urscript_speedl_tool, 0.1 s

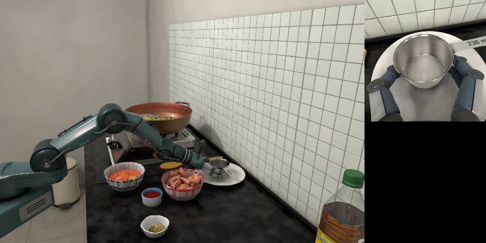R 142 506 981, 90 42 13, 14 0 -99, 68, tips 0 -44 122, 10 40 123, -10 38 123. Camera 536, 0 30 95, 100 0 0

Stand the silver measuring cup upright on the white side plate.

speedl(in_tool([0.000, 0.000, 0.000, 0.00, 0.00, 0.00]), a=5)
rq_move(85)
set_thumb([0.000, -0.012, 0.000])
set_index([0.000, 0.012, 0.001])
set_middle([0.000, 0.012, 0.001])
